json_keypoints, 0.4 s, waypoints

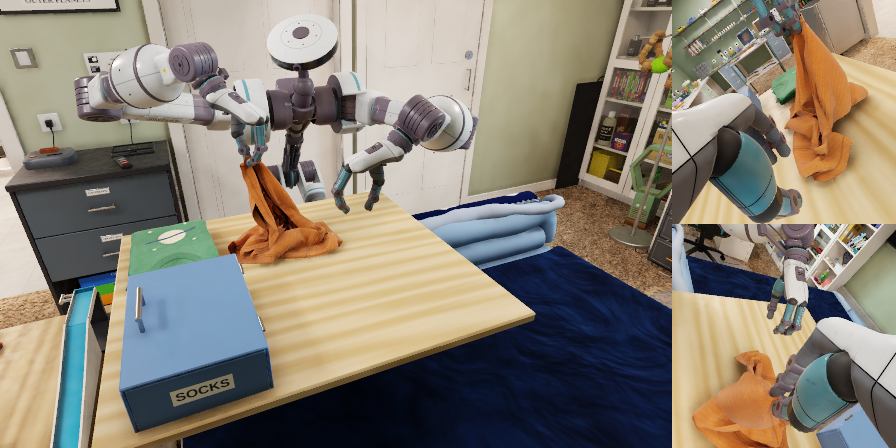R 670 -271 1086, 1 0 -100, 68 74 0, 0, tips 21 44 153, 32 61 154, 5 61 153. L 807 -50 980, -1 -16 -99, 1 99 -16, 45, tips 22 -25 153, 30 -90 154, 6 -91 154. Base. Camera 1668 -394 1407, -84 28 -46, 33 94 -2
{"right": {"points": [668.3, -270.3, 1205.7, 662.8, -278.1, 1085.6, 676.4, -263.4, 1085.7], "thumb": [20.8, 44.3, 152.9], "index": [31.5, 61.0, 154.5], "middle": [5.4, 60.8, 153.0]}, "left": {"points": [808.2, -30.0, 1098.5, 806.9, -17.5, 974.8, 806.3, -81.9, 985.5], "thumb": [21.6, -24.9, 153.1], "index": [30.2, -90.4, 154.1], "middle": [5.8, -90.7, 154.1]}, "base": [0.0, 0.0, 0.000]}

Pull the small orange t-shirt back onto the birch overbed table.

{"right": {"points": [668.5, -270.3, 1205.6, 663.0, -278.2, 1085.6, 676.5, -263.5, 1085.7], "thumb": [24.6, 72.3, 142.0], "index": [28.1, 41.6, 145.6], "middle": [6.4, 53.5, 149.2]}, "left": {"points": [786.6, -37.1, 1055.7, 781.7, -68.8, 935.5, 776.1, -125.2, 968.5], "thumb": [21.5, -24.6, 153.0], "middle": [5.8, -91.2, 154.3]}, "base": [0.0, -0.1, 0.000]}
